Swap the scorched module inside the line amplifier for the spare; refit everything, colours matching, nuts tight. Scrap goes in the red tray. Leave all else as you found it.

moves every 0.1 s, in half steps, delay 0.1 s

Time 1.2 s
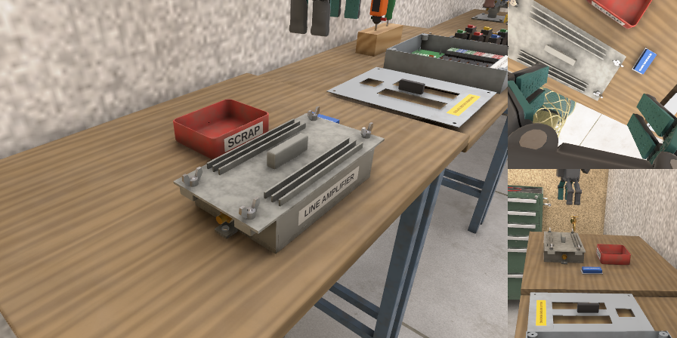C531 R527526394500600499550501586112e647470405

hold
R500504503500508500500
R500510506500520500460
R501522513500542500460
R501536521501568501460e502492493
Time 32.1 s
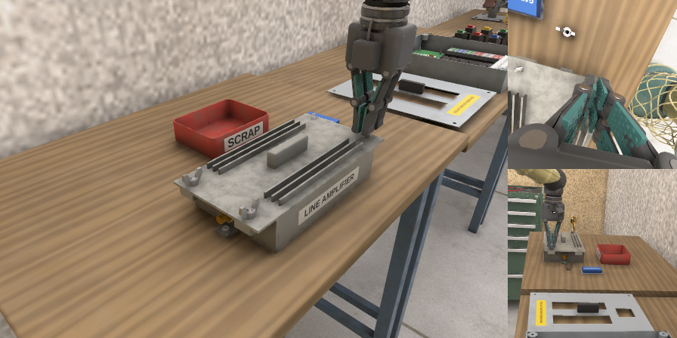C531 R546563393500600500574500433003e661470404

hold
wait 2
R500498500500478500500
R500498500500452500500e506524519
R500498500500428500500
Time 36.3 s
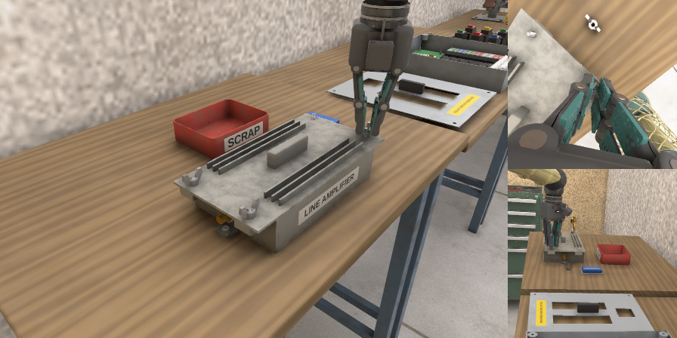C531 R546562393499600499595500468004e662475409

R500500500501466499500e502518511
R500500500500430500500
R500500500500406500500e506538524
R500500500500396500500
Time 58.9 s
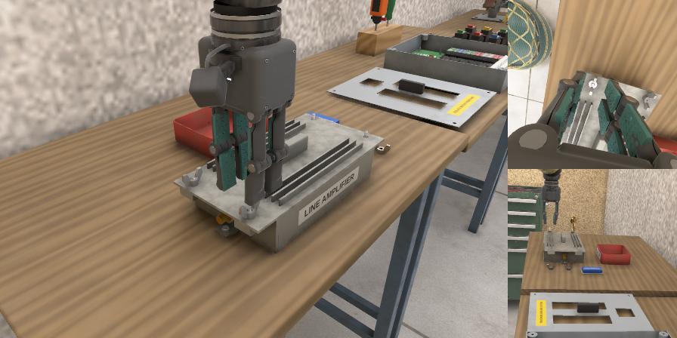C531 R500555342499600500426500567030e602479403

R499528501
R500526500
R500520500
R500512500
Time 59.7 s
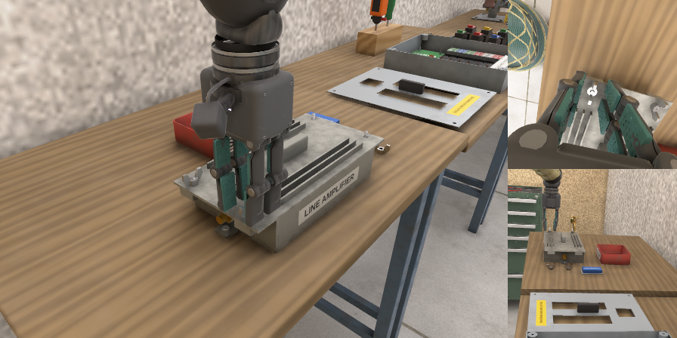C531 R500563343500600500426500568030e601481403

hold
hold
hold
hold
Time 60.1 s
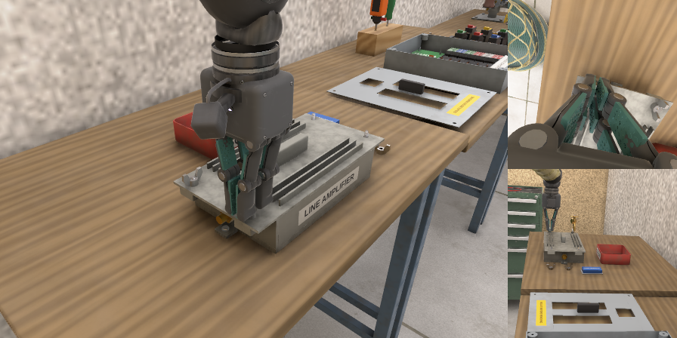C531 R500563343500600500426500568003e601481403

hold
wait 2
R500498500500480500500e498514510
R500498500500458500500
R500498500500434500500e495528515
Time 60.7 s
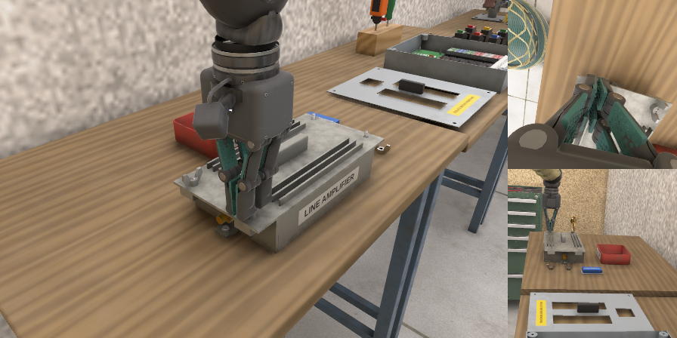C531 R500563343500600500420500560003e600483404

R500498500500414500500
R499498499500408500500e495534518
R499498499500406500500
R499498499500404500500e494534517
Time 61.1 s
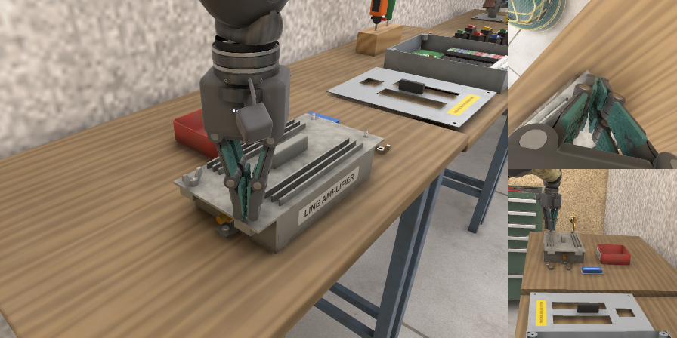C531 R500563343500600500400500500003e599490408

R499498499500408500500
R500498500500426500500e497526511
R499498499500450500532
R499498499500492500500
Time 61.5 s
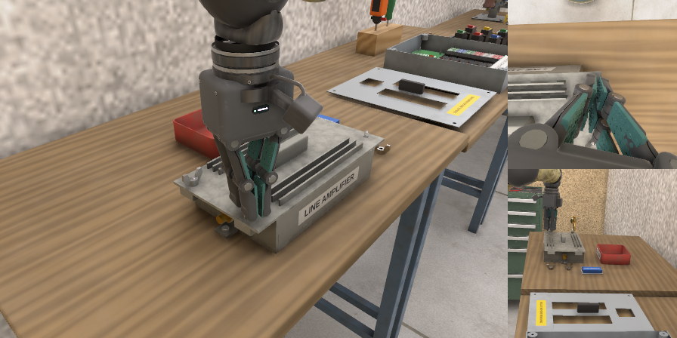C531 R500563343500600500415500447003e599495410

R501498499500536500500
R501496499500570500500e506478492
R500494500500594500500
R500498500500602500500e508466485
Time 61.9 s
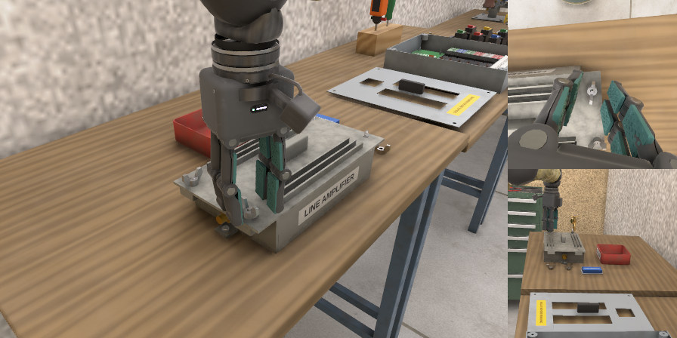C531 R500562343500600500404500473038e599491408

R499498499500604500500
R500500500500602500500e505466482
R500498500500604500500
R501500499500604500500e506462478
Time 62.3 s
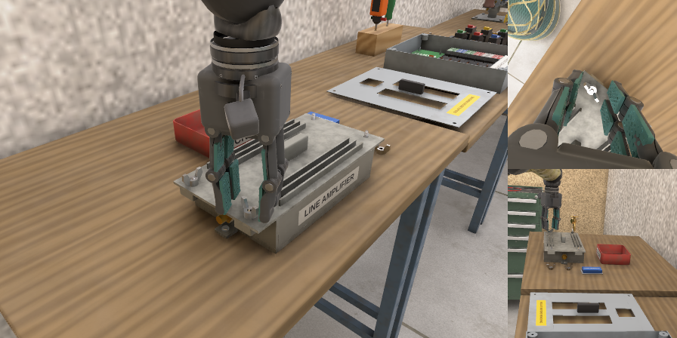C531 R500562343500600499408500540038e600485405

R500498497500604500500
R499498499500602500500e505458473
R500498500501602501500e504460472
R500500500500602500500
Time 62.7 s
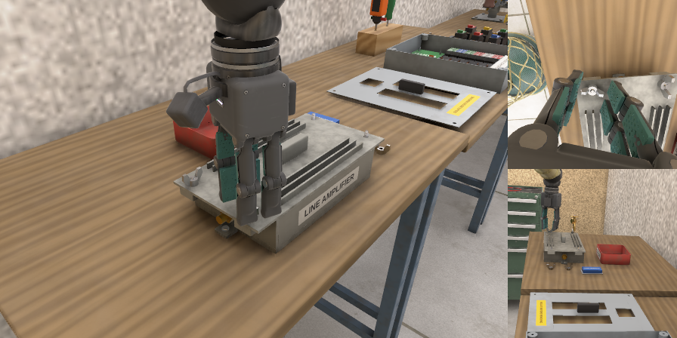C531 R500562342500600499464501593038e602476400

R500500500500602500500e503456462
R500500500500604500500
R501502499500600500462e501456458
R501502499500580500500
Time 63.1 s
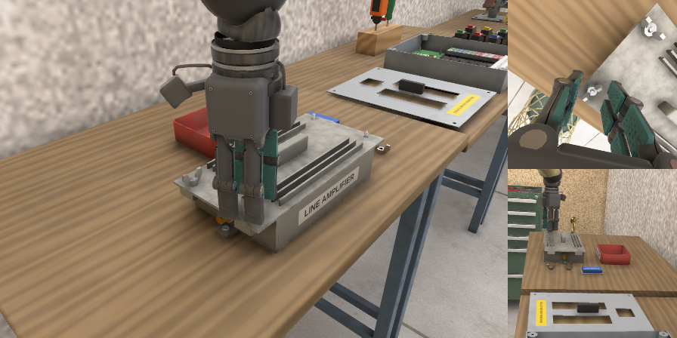C531 R500562343500600499550501587038e603464389

R499502499500554500500
R500500500500508500500e500498497
R500500500500464500500e499520523
R500500500500430500500
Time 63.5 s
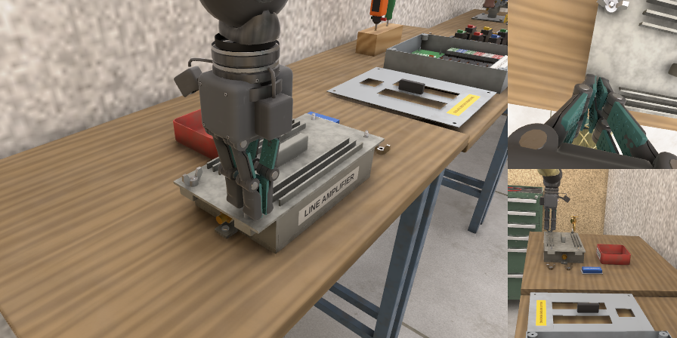C531 R500563342500600499569501572003e603462388

R500500500500406500500e497546544
R500500500500396500500e497554547
R500500500500396500500
R500500500500398500500e496548537
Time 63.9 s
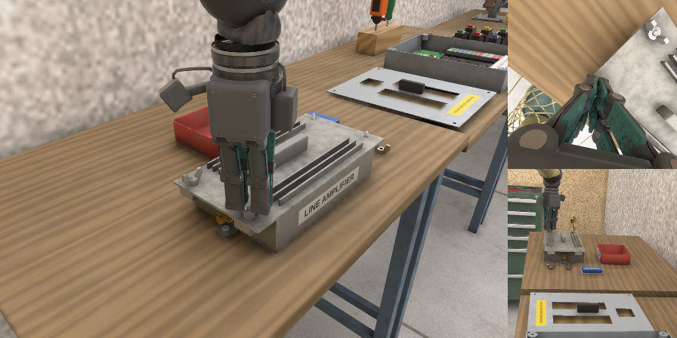C531 R500563343500600500507500600003e602472396

R500500500500396500500
R500500500500396500500e495548532
R500498500500398500500
R500498500499398499500e493544528
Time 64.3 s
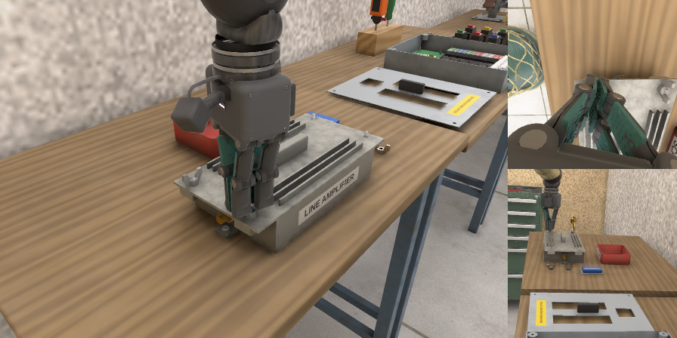C531 R500562343500600500434500576003e601481403

R500498500500396500500
R500498500500396500500e494540522
R500498500500396500500
R499498499500396500500e494536517
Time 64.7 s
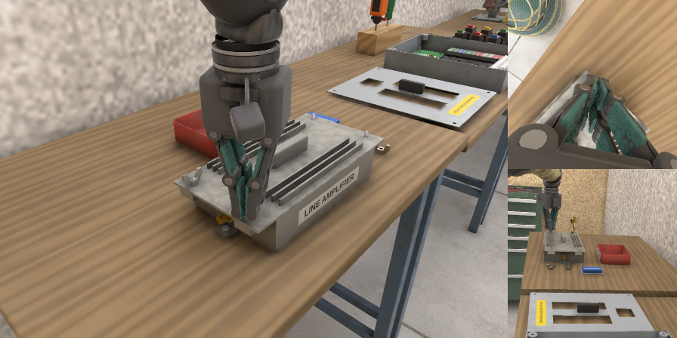C531 R500562343500600500400500506003e600490408

R499498499500402500500
R500498500500418500500e495528513
R500498500500446500532
R500498500500492500500
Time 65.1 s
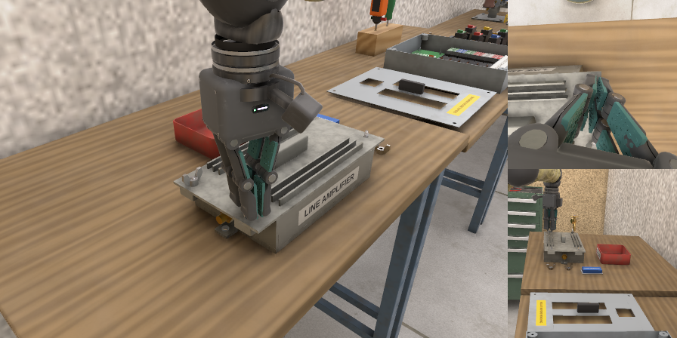C531 R500562343500600500418500443004e599496411

R500498497500534500500
R500496497500570500500e505478490
R499496499500592500500
R500498500500602500500e506466483
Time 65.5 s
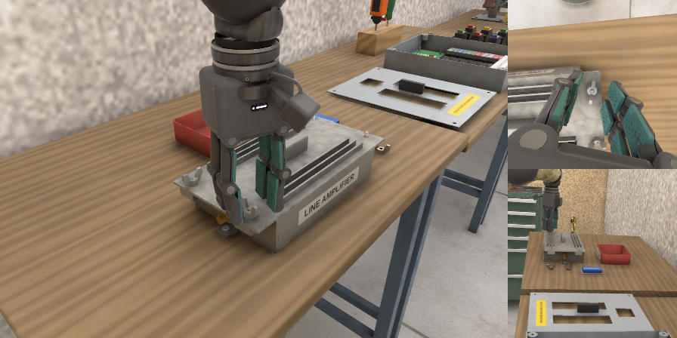C531 R500562343500600500404500474038e599491409

R501498499500602500500
R500498500500604500500e506464480
R499498499500602500500
R499500499500602500500e505462479
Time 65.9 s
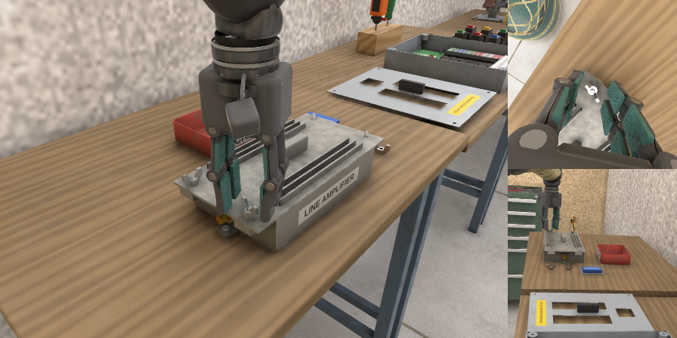C531 R500562343500600499413500549038e601483404

R501498499500602500500
R500500500500602500500e505460473
R500500500500604500500e505462470
R500500500500604500500
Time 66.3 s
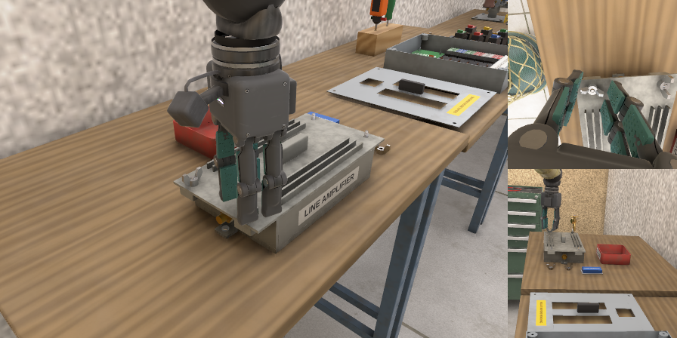C531 R500562343500600499473501596038e602474398

R500498500500602500500e504454463
R500500497500602500500e501456463
R500504500500600500462e500456459
R500502500500580500500
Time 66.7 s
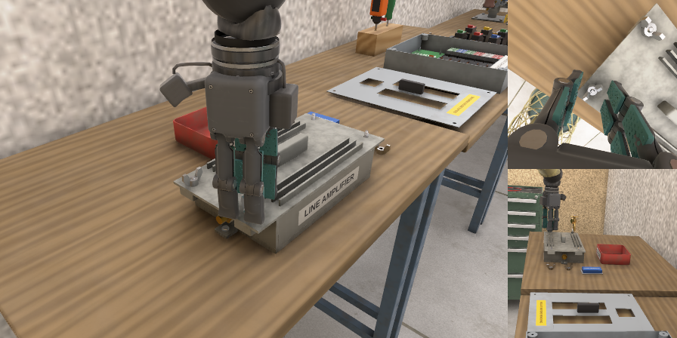C531 R500562342500600499541501591038e603466392

R500500500500558500500e500474473
R500500500501532499500
hold
hold
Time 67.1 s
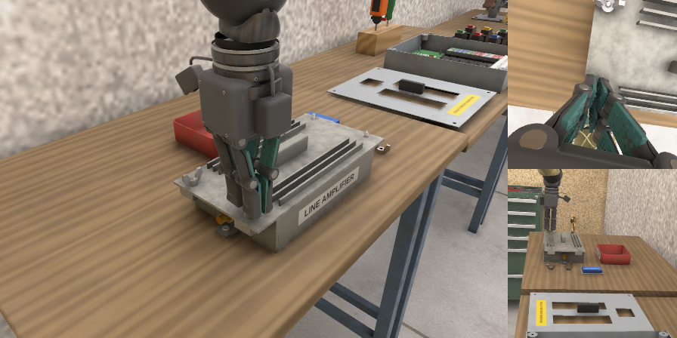C531 R500562343500600499577500563003e602460386

hold
hold
R500500500500478500500
R500500500500452500500e500526527
R500500500500426500500
